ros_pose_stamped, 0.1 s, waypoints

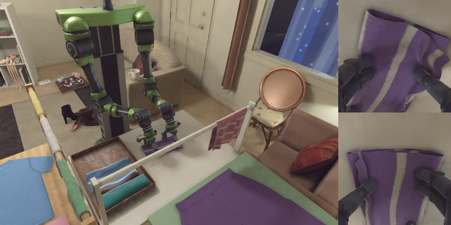R 595 -52 21, 3 9 -100, -100 4 -2, 60, tips 0 -36 145, 12 40 146, -12 41 146. L 614 76 21, 4 -10 -99, 99 14 3, 58, tips 0 36 145, 12 -41 146, -12 -38 147. Base. Camera 1386 -563 1004, -63 50 -59, 60 80 5
right_pose: {position: {x: 0.5951, y: -0.0518, z: 0.0207}, orientation: {x: -0.693, y: 0.720, z: 0.022, w: 0.040}}
right_gripper: {position: 0.0598}
right_thumb: {thumb_x: 0.0000, thumb_y: -0.0362, thumb_z: 0.1453}
right_index: {index_x: 0.0115, index_y: 0.0405, index_z: 0.1464}
right_middle: {middle_x: -0.0115, middle_y: 0.0410, middle_z: 0.1462}
left_pose: {position: {x: 0.6143, y: 0.0758, z: 0.0211}, orientation: {x: 0.657, y: 0.752, z: -0.024, w: 0.047}}
left_gripper: {position: 0.0584}
left_thumb: {thumb_x: 0.0000, thumb_y: 0.0360, thumb_z: 0.1455}
left_index: {index_x: 0.0115, index_y: -0.0411, index_z: 0.1460}
left_middle: {middle_x: -0.0115, middle_y: -0.0379, middle_z: 0.1467}
base: {forward: 0.0000, left: 0.0000, turn_left: 0.000}

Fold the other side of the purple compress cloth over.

right_pose: {position: {x: 0.5995, y: -0.0526, z: 0.0207}, orientation: {x: -0.693, y: 0.720, z: 0.017, w: 0.039}}
right_gripper: {position: 0.0630}
right_thumb: {thumb_x: 0.0000, thumb_y: -0.0363, thumb_z: 0.1453}
right_index: {index_x: 0.0115, index_y: 0.0437, index_z: 0.1464}
right_middle: {middle_x: -0.0115, middle_y: 0.0430, middle_z: 0.1462}
left_pose: {position: {x: 0.6178, y: 0.0766, z: 0.0211}, orientation: {x: 0.657, y: 0.752, z: -0.028, w: 0.044}}
left_gripper: {position: 0.0625}
left_thumb: {thumb_x: 0.0000, thumb_y: 0.0385, thumb_z: 0.1455}
left_index: {index_x: 0.0115, index_y: -0.0434, index_z: 0.1474}
left_middle: {middle_x: -0.0115, middle_y: -0.0376, middle_z: 0.1469}
base: {forward: 0.0003, left: 0.0000, turn_left: 0.000}
